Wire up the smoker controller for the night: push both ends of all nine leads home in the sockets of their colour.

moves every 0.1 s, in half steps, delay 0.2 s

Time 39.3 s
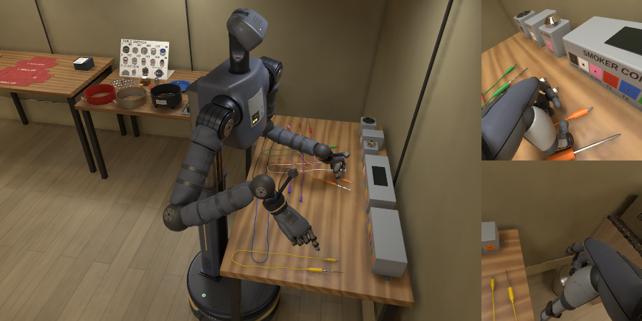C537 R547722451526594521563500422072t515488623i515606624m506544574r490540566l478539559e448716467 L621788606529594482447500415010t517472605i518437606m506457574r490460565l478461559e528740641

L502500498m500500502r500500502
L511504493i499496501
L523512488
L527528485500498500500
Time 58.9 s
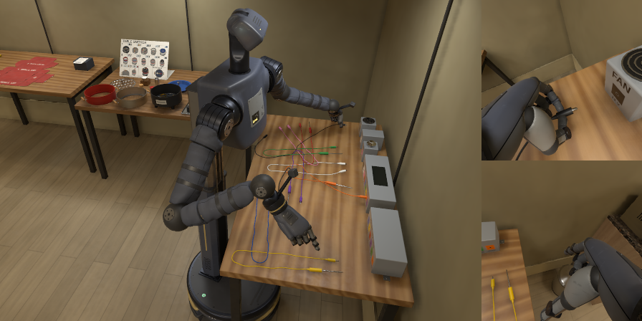C537 R547722451526594521563500422072t515488623i515606624m506544574r490540566l478539559e448716467 L645786715532595494482500402001t518466606i519444608m507456563r490457557l478458552e549713681

L553506487
L555504487
L549502489502498500500
L535502493
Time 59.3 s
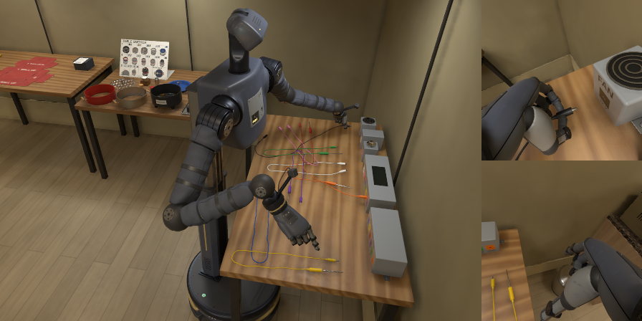C537 R547722451527594521563500422072t515488623i515606624m506544574r490540566l478539559e448716467 L652787713533594494482500402001t518466606i519444608m507456563r490457557l478458552e557715676

L522500494
L512500497
L508500499
L508500499
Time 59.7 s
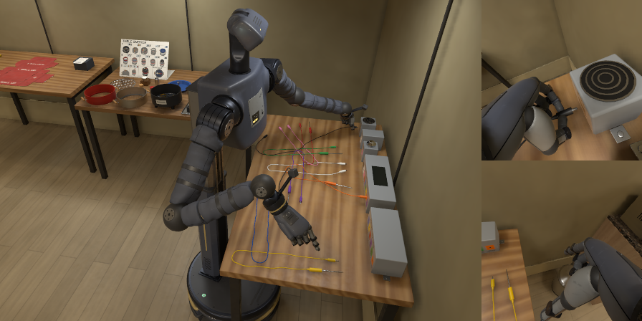C537 R548722451526594521563500422072t515488623i515606624m506544574r490540566l478539559e448716467 L661787711533594495483500401001t518466606i519444608m507456563r490457557l478458552e567714670

L508500497
L508500497
L508498497
L506498499
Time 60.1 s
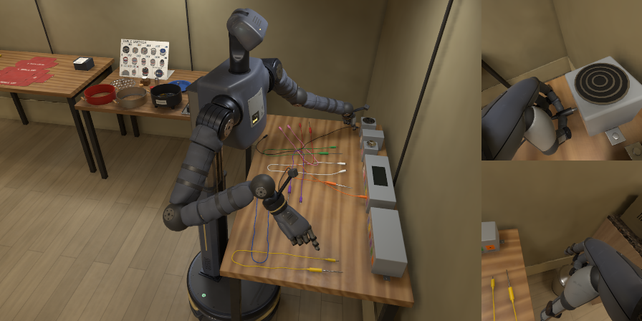C537 R547722451526594521563500422072t515488623i515606624m506544574r490540566l478539559e448716467 L662788711533594495483501401001t518466606i519444608m507456563r490457557l478458552e569714668

L504500500i501505497
Lt501495498i501506497r500500499
Lt501494498i501507497m500499500
Lt501493497i501508496l500500499
